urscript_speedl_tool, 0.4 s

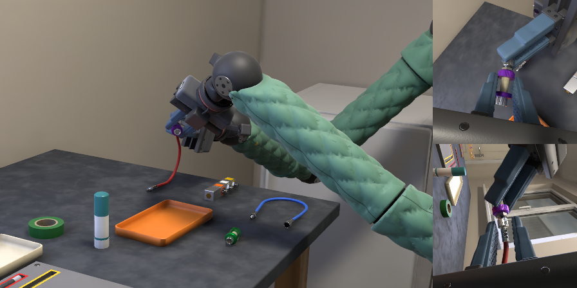R -70 340 1412, -57 -20 -80, 27 -96 5, 20. L -63 338 1370, -51 61 61, 81 57 12, 20. Camera 1352, 1 26 97, 100 -4 0

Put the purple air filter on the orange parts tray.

speedl(in_tool([-0.002, 0.000, 0.003, 0.46, 0.00, 0.46]), a=5) # right
rq_move(208) # right
speedl(in_tool([-0.001, 0.000, -0.002, 0.00, 0.00, 0.00]), a=5) # left
rq_move(255) # left
